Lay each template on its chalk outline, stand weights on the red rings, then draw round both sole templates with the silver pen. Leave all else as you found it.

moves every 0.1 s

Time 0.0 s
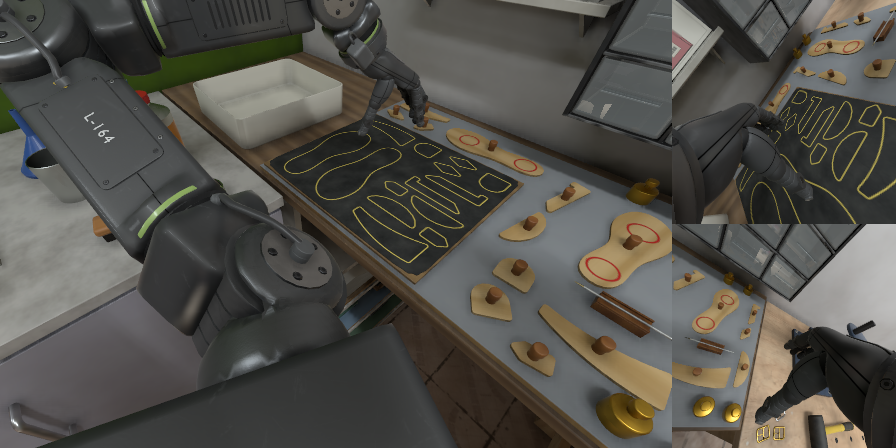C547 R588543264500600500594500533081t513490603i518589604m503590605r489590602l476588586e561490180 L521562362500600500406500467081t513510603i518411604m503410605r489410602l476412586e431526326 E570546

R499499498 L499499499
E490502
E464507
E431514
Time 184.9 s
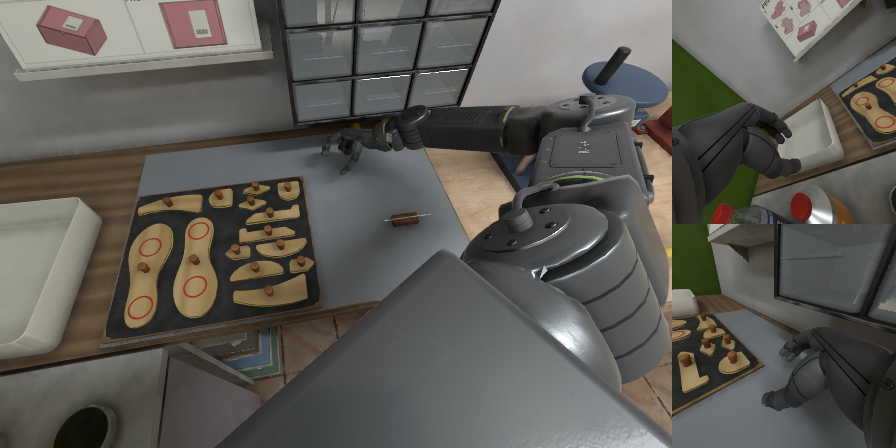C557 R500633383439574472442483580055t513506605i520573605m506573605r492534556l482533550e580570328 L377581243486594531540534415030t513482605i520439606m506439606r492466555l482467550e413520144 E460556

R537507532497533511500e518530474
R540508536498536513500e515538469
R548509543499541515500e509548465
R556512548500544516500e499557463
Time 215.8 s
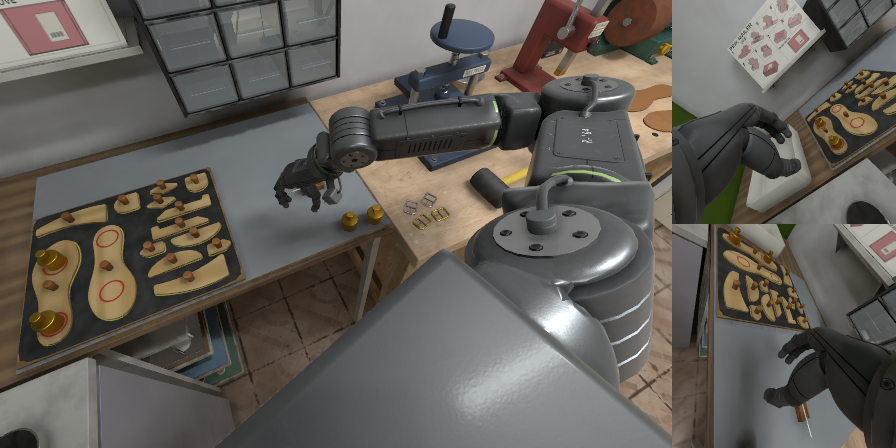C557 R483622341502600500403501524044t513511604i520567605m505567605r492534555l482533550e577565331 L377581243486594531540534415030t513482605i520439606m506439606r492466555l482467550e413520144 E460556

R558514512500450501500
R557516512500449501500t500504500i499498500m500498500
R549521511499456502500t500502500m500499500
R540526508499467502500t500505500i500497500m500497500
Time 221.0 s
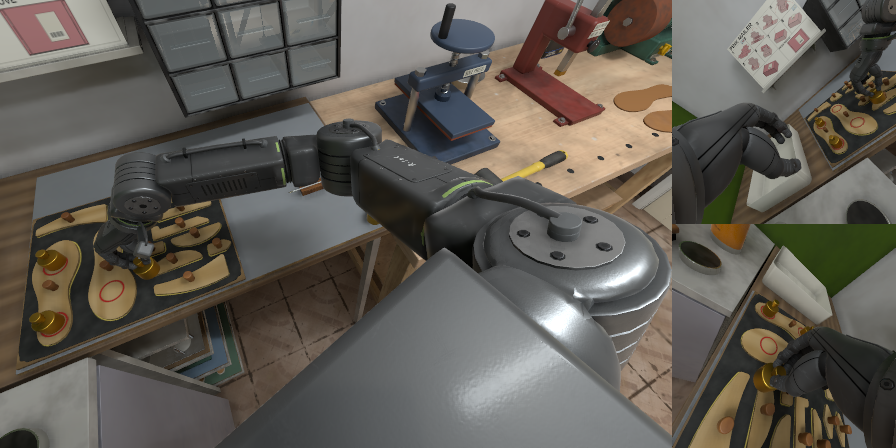C557 R405626311501600500401501488008t513528605i520549605m506549606r491536547l482535543e501581329 L378581243486594531540534415030t513482605i520439606m506439606r492466555l482467550e414520143 E460556

R440518477e442501455
R459523484
R479520491501501501500
R494513497
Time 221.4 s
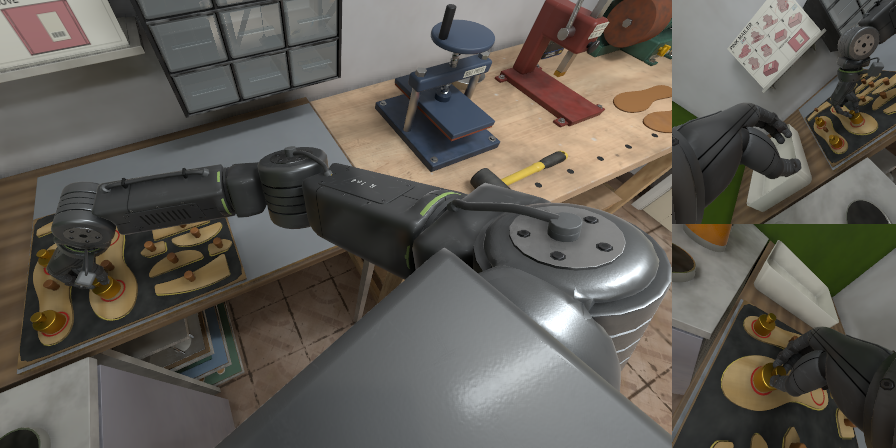C557 R389633305501600500400501491008t513528605i520549605m506549606r491536547l482535543e486582317 L378582243486594531540534415030t513482605i520439606m506439606r492466555l482467550e415520144 E460556

R501509500
R502505501
hold
hold
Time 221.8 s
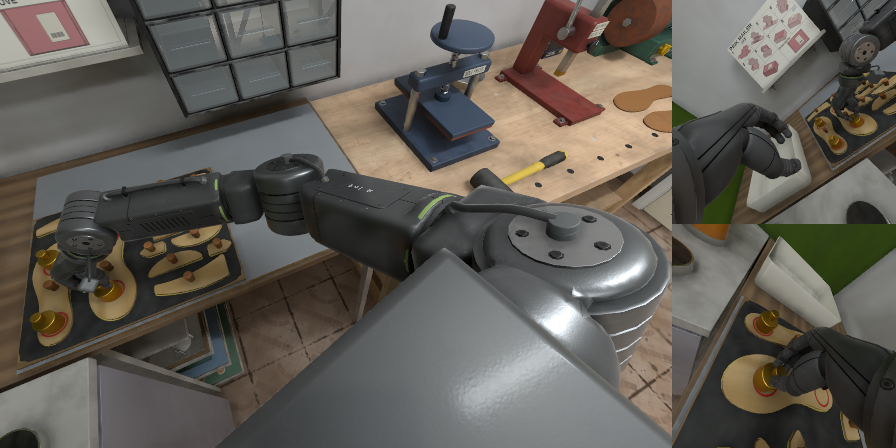C557 R388635304500600500400500492008t513528605i520549605m506549606r491536547l482535543e485583316 L378581243486594531540534415030t513482605i520439606m506439606r492466555l482467550e414520143 E460556

hold
hold
Ri498493498m499491495
hold
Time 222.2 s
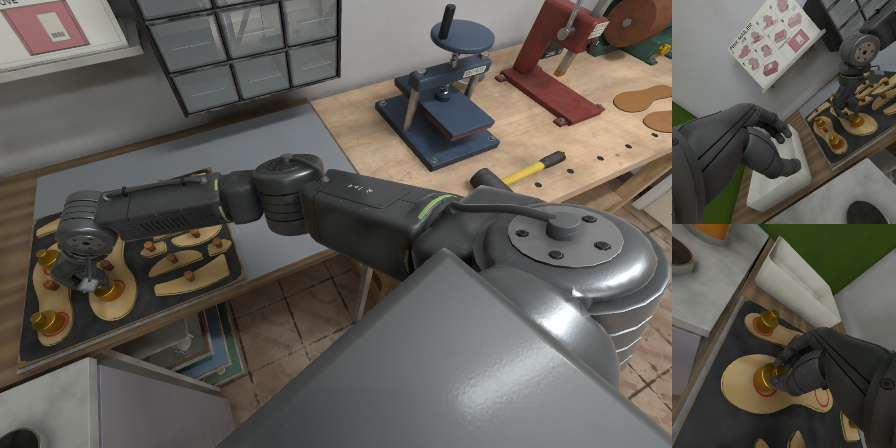C557 R388635305500600500400500492008t513528605i520549605m506549605r491536547l482535543e485583316 L378581243486594531540534415030t513482605i520439606m506439606r492466555l482467550e414520144 E460556

hold
R503499500
hold
R503499501
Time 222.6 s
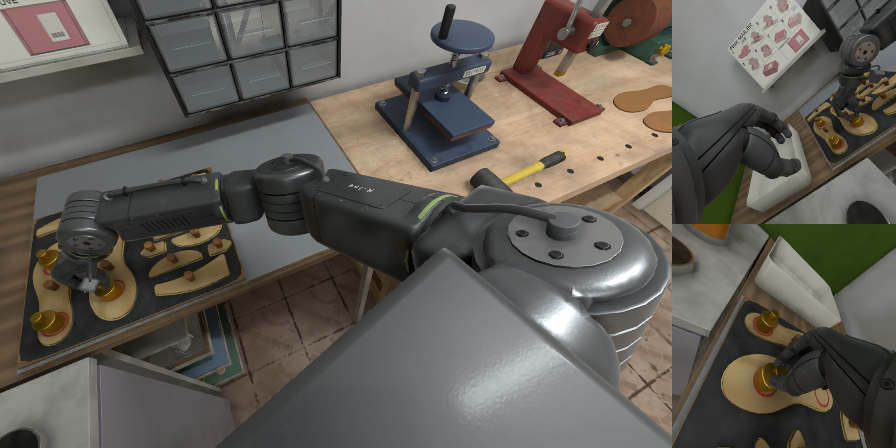C557 R388635305500600500400500492008t513528605i520549606m505548605r491536547l482535543e485583316 L378581243486594531540534415030t513482605i520439606m506439606r492466555l482467550e414520144 E460556

hold
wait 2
R502500500t500511497i499494498m500493497
Rt500504499i500498499m500498499
Rt500499500i500501500m500501500
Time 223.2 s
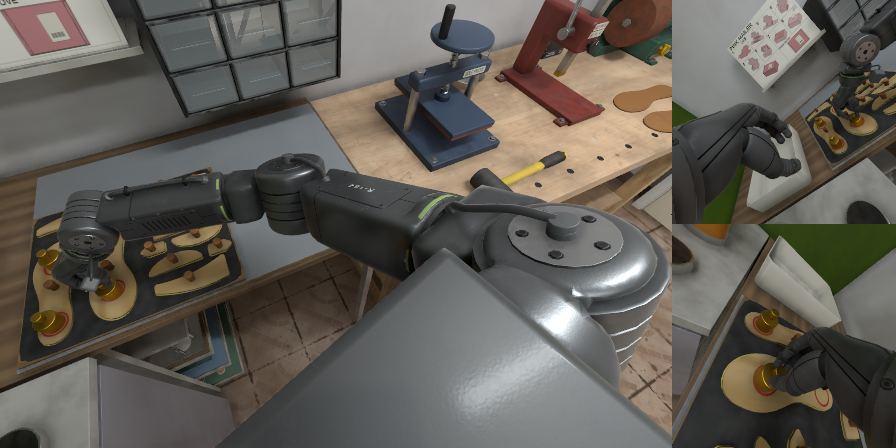C557 R388635305500600500400500492010t514527605i520550606m505549605r491536547l482535543e485583316 L378581243486594531540534415030t513482605i520439606m506439606r492466555l482467550e414520144 E460556

Rt500499500i500502500m500501500
Rt500498500i499502500m500502500
Rt500498500i500502500m500502500
Rt500495500i500506500m500506500r500500501l500500501
Rt499491500i500510500m500511500r500498503l501498502
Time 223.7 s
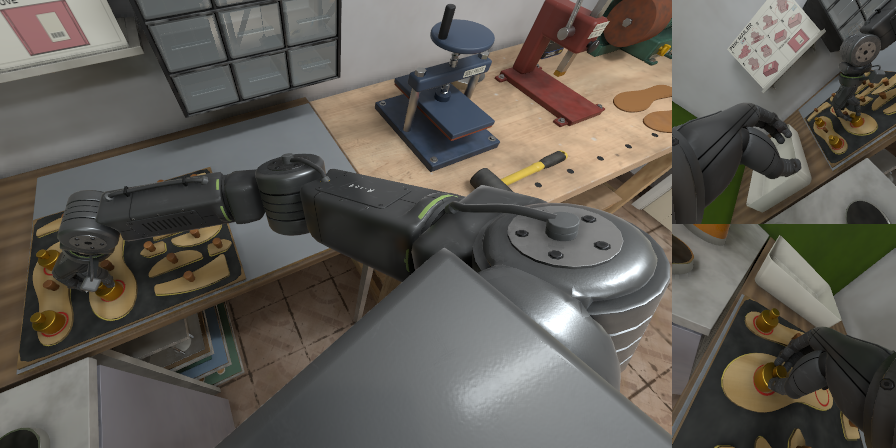C557 R388636305500600500400500492019t514523605i520555606m505554605r491535548l482535543e485583316 L378581243486594531540534415030t513482605i520439606m506439606r492466555l482467550e414520144 E460556

Rt499486500i500514500m500515500r500499505l500499504
Rt499484500i500516500m500517500r500499503l500499503
Rr500500502
Rr500500502l500500501
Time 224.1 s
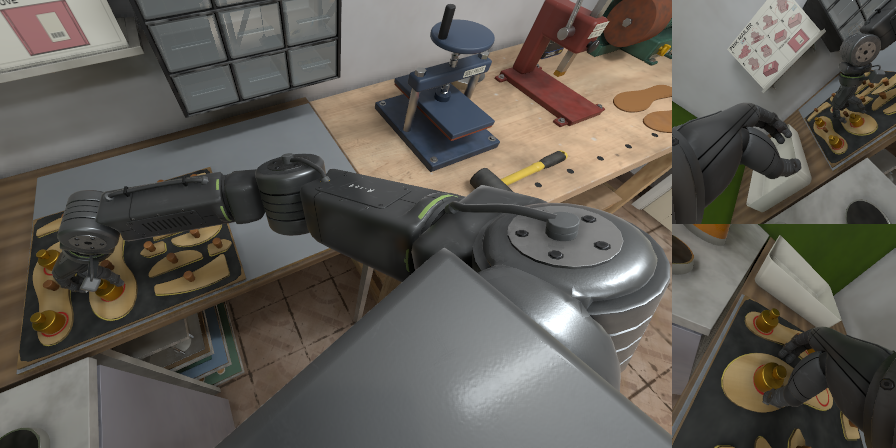C557 R388636305500600500400500492052t512507605i520572606m505572605r491534552l481533547e485583316 L378581243486594531540534415030t513482605i520439606m506439606r492466555l482467550e414520144 E460556

Rl501500501
Rr500500502l501500501
Rr500500502l501500501
Rl500500501
R502498499r500500502l500500501
R502496499l500500501
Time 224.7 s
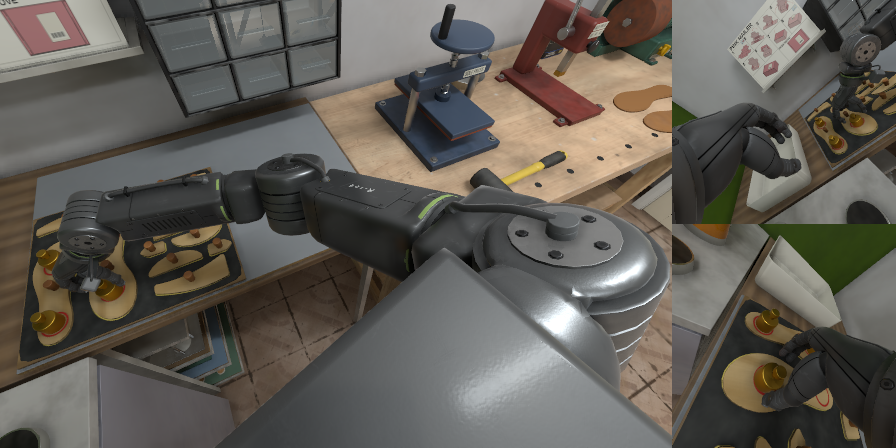C557 R388635305500600500400500492055t512505605i520572606m505573605r491534555l482533549e485583316 L378581243486594531540534415030t513482605i520439606m506439606r492466555l482467550e414520144 E460556

R502492500l500500501
R501486500
R505481501
R523484505503502501500
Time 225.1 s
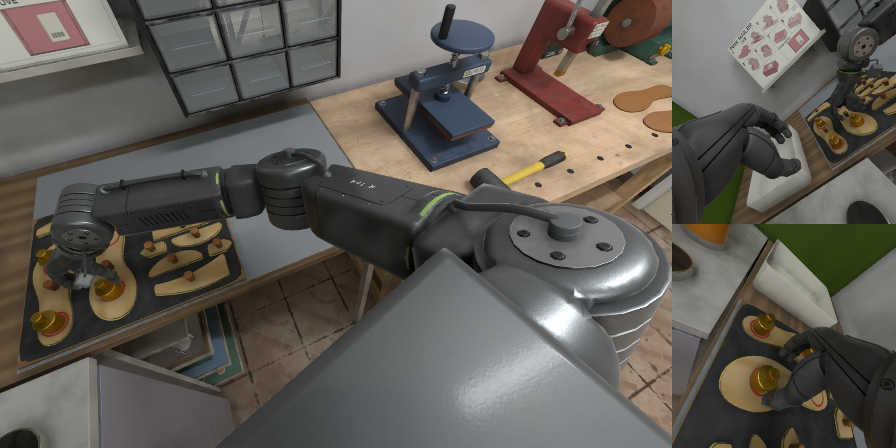C557 R389631305500600501400500492055t512505605i520572606m505573605r491534556l482533550e486582317 L378581243486594531540534415030t513482605i520439606m506439606r492466555l482467550e414520144 E460556

R545491511506503502500
R564497517509505503500
R575500520512505503500e565506538
R579500521514506502500
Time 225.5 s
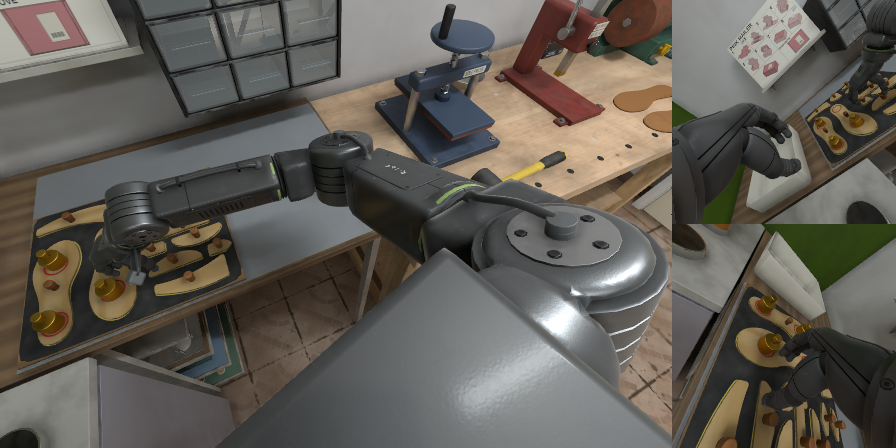C557 R409630311497599512400497497055t512505605i520572606m505573605r491534556l482533550e502584329 L378581243486594531540534415030t513482605i520439606m506439606r492466555l482467550e414520143 E460556

R580500520515507502500
R580501520516507502500
R580501520517508502500
R580501520518508501500e567499509
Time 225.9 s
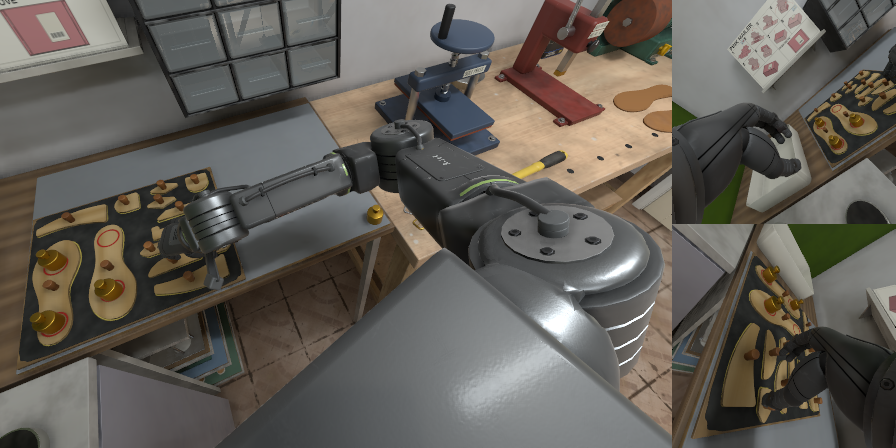C557 R435630318496595531400494505055t512505605i520572606m505573605r491534556l482533550e525585336 L378581243486594531540534415030t513482605i520439606m506439606r492466555l482467550e414520144 E460556

R580501520518509501500e566496505
R580501520519509501500e566493500
R580502520519509500500
R579501521519509499500
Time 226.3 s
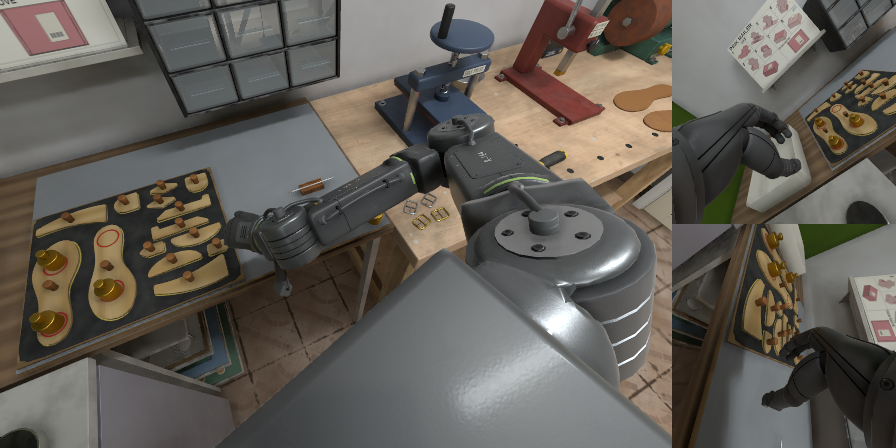C557 R461630326498586551401490513055t512505605i520572606m505573605r491534556l482533550e548584337 L378581243486594531540534415030t513482605i520439606m506439606r492466555l482467550e414520144 E460556

R579501521519508499500
R579502521519508499500
R579502521519508498500
R579502521517508498500
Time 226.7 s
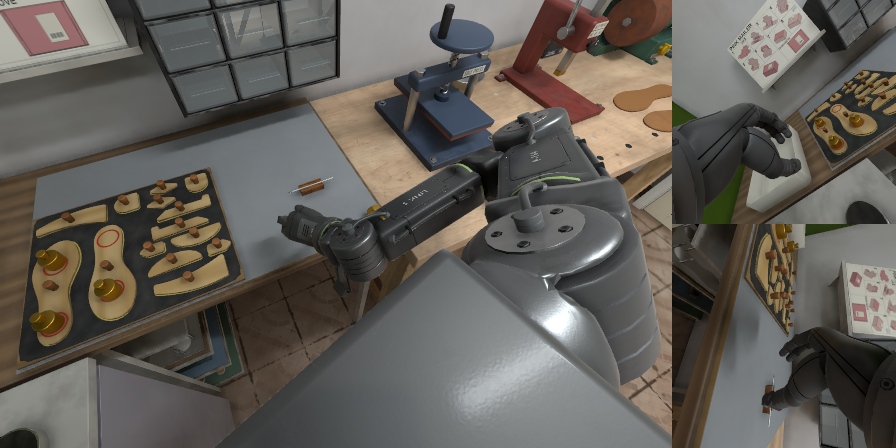C557 R487630333505573568403488520055t512505605i520572606m505573605r491534556l482533550e571578331 L377581243486594531540534415030t513482605i520439606m506439606r492466555l482467550e413520144 E460556

R578502521516507498500
R577507520515507498500
R573513519513506498500
R558523515510504498500
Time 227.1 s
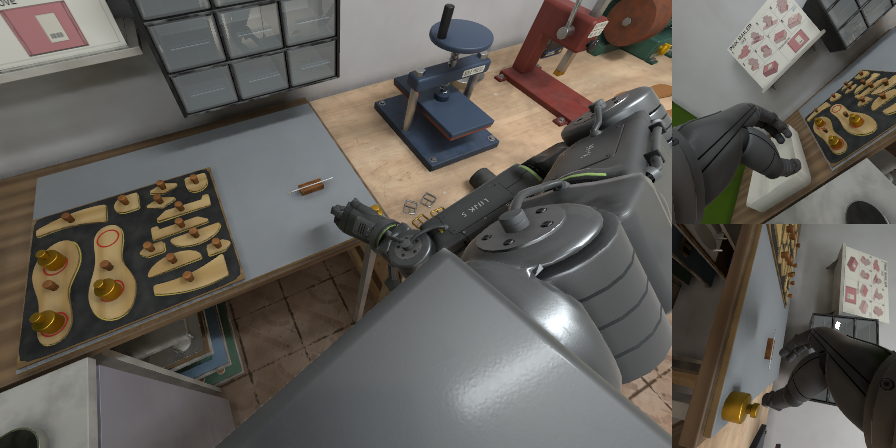C557 R512632341511561578404486525055t512505605i520572606m505573605r491534556l482533550e587566323 L377581243486594531540534415030t513482605i520439606m506439606r492466555l482467550e413520144 E460556

R540528511
R521523505503501499500
hold
R502504500
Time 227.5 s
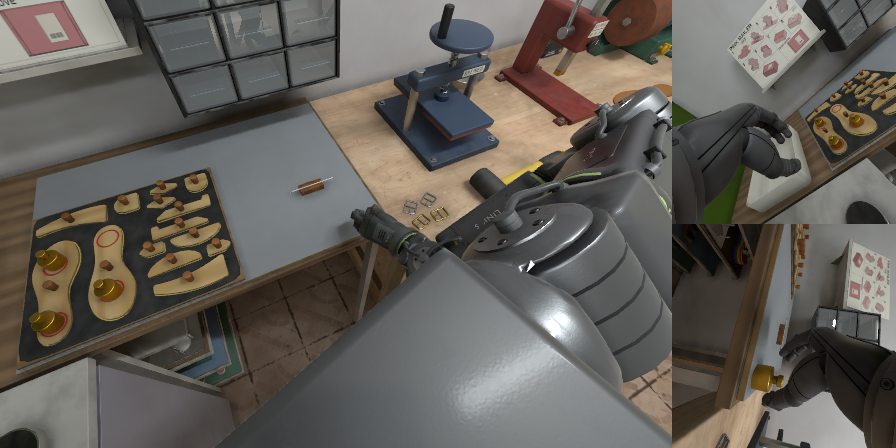C557 R520639343513558580404486525055t512505605i520572606m505573605r491534556l482533550e589565321 L377581243486594531540534415030t513482605i520439606m506439606r492466555l482467550e413520144 E460556

hold
hold
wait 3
R499499499
hold
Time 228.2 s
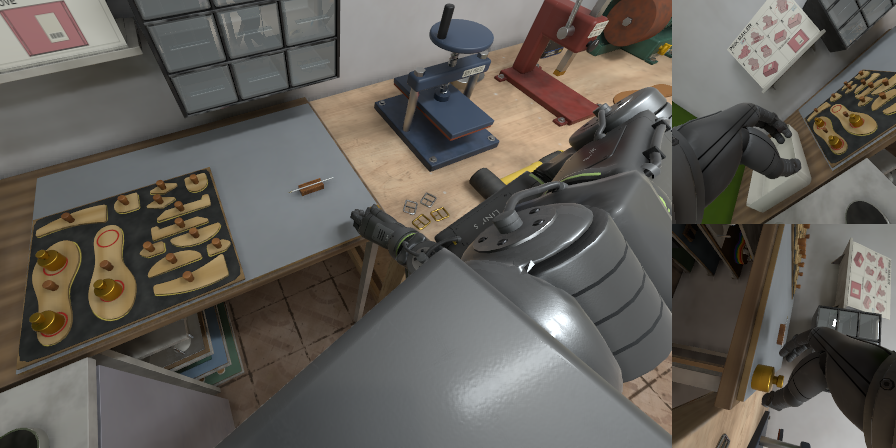C557 R520639343513558580404486526055t512505605i520572606m505573605r491534556l482533550e589565321 L377581243486594531540534415030t513482605i520439606m506439606r492466555l482467550e413520144 E460556

hold
hold
hold
R501505507
R501509515
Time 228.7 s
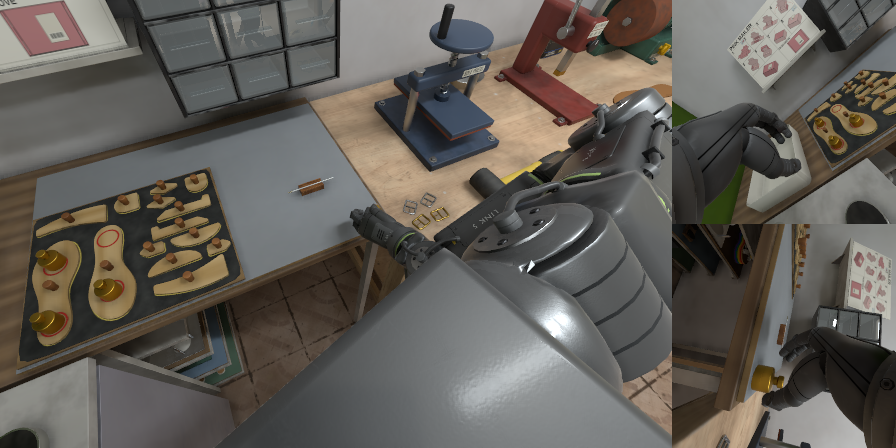C557 R520640344513558580404486526055t512505605i520572606m505573605r491534556l482533550e589565321 L377581243486594531540534415030t513482605i520439606m506439606r492466555l482467550e413520144 E460556

R501512519
R502512518
R502510513
R502507509
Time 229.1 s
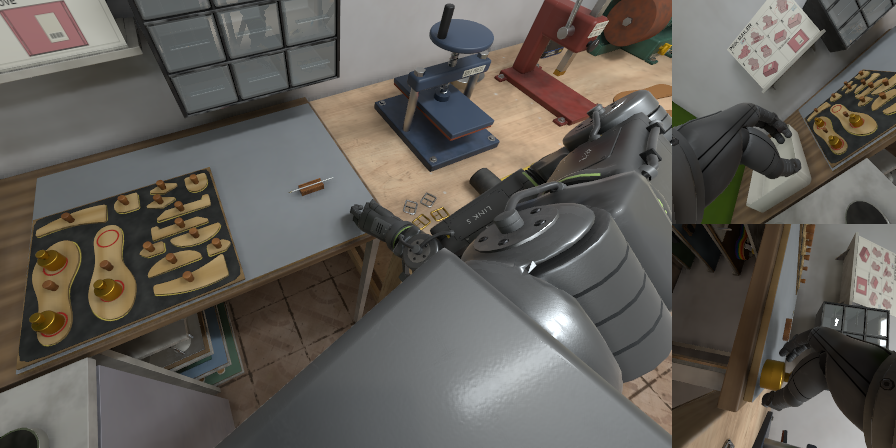C557 R520644350513558580404486526055t512505605i520572606m505573605r491534556l482533550e588566322 L377581243486594531540534415030t513482605i520439606m506439606r492466555l482467550e413520144 E460556

hold
R501501502
R501500500
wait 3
Ri500499500m500497500
